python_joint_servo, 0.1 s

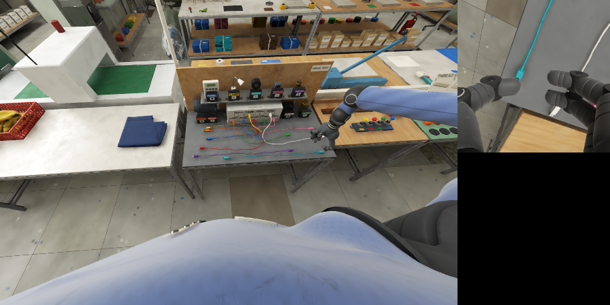R joints 82 70 -109 99 -65 -14 96, 632 -617 82, 2 -11 -99, 93 37 -2, 33, tips 0 -28 159, 15 27 160, -15 27 160. Torso joints 876. Base. Camera 123 -15 877, 52 -3 -85, -6 -100 -1
arm.servo_j([1.423, 1.229, -1.910, 1.728, -1.138, -0.240, 1.680])
arm.gripper.move(0.033)
arm.move_thumb(0.000, -0.028, 0.159)
arm.move_index(0.015, 0.027, 0.160)
arm.move_middle(-0.015, 0.027, 0.160)
torso.move(0.876)
base.move(0.000, 0.000, 0.000)

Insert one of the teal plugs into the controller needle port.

arm.servo_j([1.374, 1.241, -1.913, 1.690, -1.095, -0.237, 1.769])
torso.move(0.878)
